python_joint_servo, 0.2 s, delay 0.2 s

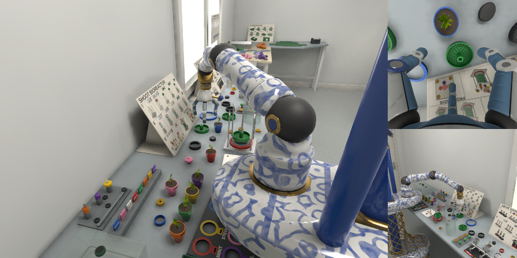R joints 39 69 -24 49 25 65 -109, 482 -467 82, 0 1 -100, 63 77 1, 106, tips 0 -61 147, 53 31 147, -53 31 147. Torso joints 592. Base. Camera 47 539 602, 39 -78 -48, -90 -44 -2
arm.servo_j([0.675, 1.211, -0.410, 0.862, 0.432, 1.139, -1.904])
arm.gripper.move(0.106)
arm.move_thumb(0.000, -0.061, 0.147)
arm.move_index(0.053, 0.031, 0.147)
arm.move_middle(-0.053, 0.031, 0.147)
torso.move(0.592)
base.move(0.000, 0.000, 0.000)

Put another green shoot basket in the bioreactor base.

arm.servo_j([0.672, 1.218, -0.417, 0.878, 0.445, 1.119, -1.913])
arm.gripper.move(0.107)
